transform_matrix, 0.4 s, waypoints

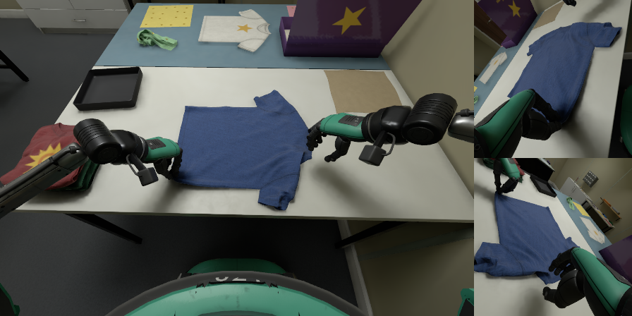R 410 -212 875, 1 1 -100, 77 64 1, 32, tips 15 24 124, 21 70 126, 4 70 125, -13 70 122, -27 72 109. L 379 175 817, -10 9 -99, -76 63 13, 0, tips 16 -38 125, 22 -50 125, 8 -48 126, -13 -47 122, -27 -49 110. Base. Head 0 51. Camera 122 0 1296, 54 0 -84, 0 -100 0
right matrix: -0.640 0.768 0.008 0.410 0.768 0.640 0.011 -0.212 0.003 0.013 -1.000 0.875; gripper: 0.032; thumb: 0.015 0.024 0.124; index: 0.021 0.070 0.126; middle: 0.004 0.070 0.125; ring: -0.013 0.070 0.122; little: -0.027 0.072 0.109
left matrix: -0.640 -0.762 -0.100 0.379 -0.768 0.634 0.086 0.175 -0.002 0.132 -0.991 0.817; gripper: 0.000; thumb: 0.016 -0.038 0.125; index: 0.022 -0.050 0.125; middle: 0.008 -0.048 0.126; ring: -0.013 -0.047 0.122; little: -0.027 -0.049 0.110
base: 0.000 0.000 0.000
head: 0.001 0.892

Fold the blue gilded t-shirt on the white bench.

right thumb: 0.015 0.023 0.124; middle: 0.004 0.071 0.125
left matrix: -0.640 -0.762 -0.100 0.407 -0.768 0.634 0.086 0.175 -0.002 0.132 -0.991 0.818; thumb: 0.019 -0.072 0.109; index: 0.018 -0.030 0.117; middle: 0.005 -0.039 0.121; ring: -0.013 -0.048 0.122
base: -0.025 0.000 0.000
head: 0.001 0.891
